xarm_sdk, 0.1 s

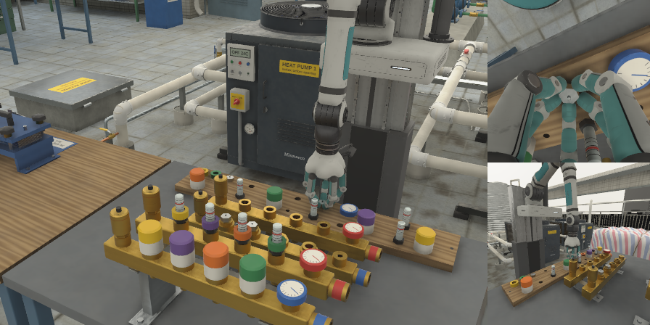R 453 36 35, 0 0 -100, 98 22 0, 20, tips 0 -18 146, 18 -6 147, 10 15 147, -10 14 146, -16 -5 147. Base. Camera 1520 390 712, -78 -43 -45, -49 87 0
arm.set_servo_cartesian([452.9, 35.6, 34.8, 179.8, 0.0, 102.4])
arm.set_gripper_position(105)
arm.move_thumb(0.0, -18.0, 146.5)
arm.move_index(18.3, -5.8, 146.6)
arm.move_middle(10.5, 14.7, 146.7)
arm.move_ring(-9.8, 14.3, 146.3)
arm.move_little(-16.1, -5.4, 146.6)
base.move(0.0, 0.0, 0.0)

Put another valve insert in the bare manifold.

arm.set_servo_cartesian([452.6, 36.1, 38.9, 179.9, 0.1, 102.4])
arm.set_gripper_position(20)
arm.move_thumb(0.0, -12.5, 143.8)
arm.move_index(8.0, -3.0, 142.1)
arm.move_middle(5.0, 7.2, 142.1)
arm.move_ring(-6.6, 8.4, 142.1)
arm.move_little(-9.0, -2.6, 142.1)
base.move(-0.1, 0.1, 0.0)
